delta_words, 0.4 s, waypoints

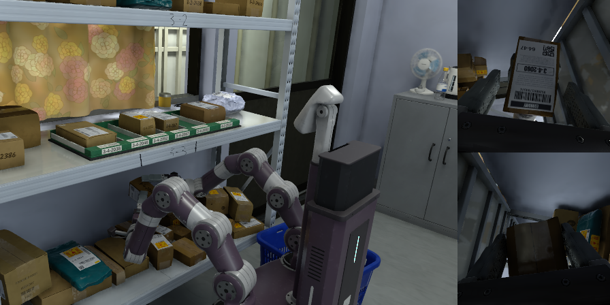R -280 651 1504, -96 -6 -28, -16 93 33, 78. L -270 685 1420, -9 -32 94, 17 -94 -31, 94. Base. Camera 956, 2 31 95, 100 -7 0

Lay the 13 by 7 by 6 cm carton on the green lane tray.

R right 1 up 1 tipaway 0 close 10 L left 4 up 12 away 34 ccw 1 B500500500
